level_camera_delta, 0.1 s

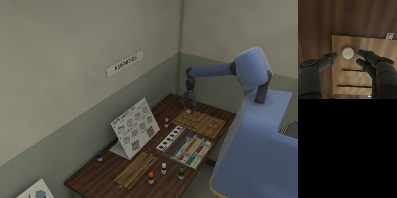R 353 1323 2035, 0 100 0, 84 0 -54, 55, tips 0 -39 177, 15 38 178, -15 38 178. Base. Camera 1365, 0 52 86, 100 0 0

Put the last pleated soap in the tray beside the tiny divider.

R501516501501500500491t500505500i500495500m500496500
